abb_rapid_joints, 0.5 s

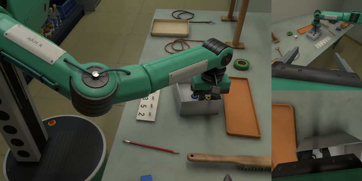R joints 68 27 -74 64 -111 87 -60, 730 -223 20, 0 -2 -100, -100 -9 0, 24. L joints 30 76 -15 144 -88 49 2, 432 196 328, 47 -72 -51, -84 -54 -3, 110. Torso joints 651. Camera 545 -840 625, -6 76 -65, 100 5 -4
T_ROB_R: MoveAbsJ [68.3,26.8,-74.1,63.6,-111.1,87.0,-60.3], vmax, fine, tool0;
T_ROB_R: g_MoveTo 24.5;
T_ROB_L: MoveAbsJ [30.0,76.3,-15.0,143.7,-88.4,49.4,2.3], vmax, fine, tool0;
T_ROB_L: g_MoveTo 110.0;
Set_torso [651.0];

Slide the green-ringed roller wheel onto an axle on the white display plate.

T_ROB_R: MoveAbsJ [70.9,34.4,-73.0,82.6,-107.5,94.2,-58.4], vmax, fine, tool0;
T_ROB_R: g_MoveTo 16.0;
T_ROB_L: MoveAbsJ [30.1,76.3,-15.0,143.7,-88.4,49.4,2.4], vmax, fine, tool0;
